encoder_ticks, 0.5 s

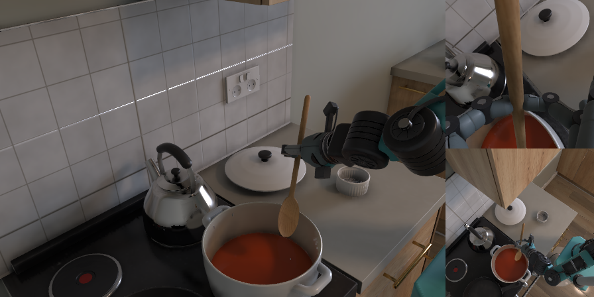R joints -68 16 118 62 20 163, 399 251 247, 79 -24 -56, -49 -79 -36, 5, tips 0 -12 107, 19 73 119, 0 7 109, -19 65 122. Camera -37 840 693, 65 -57 -50, -68 -73 -5
1280,2229,3385,2748,2280,3897,5,0,-12,107,19,73,119,0,7,109,-19,65,122

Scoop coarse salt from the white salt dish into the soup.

1399,2170,3334,2683,2263,3606,0,0,2,97,19,74,118,0,-18,86,-19,65,122
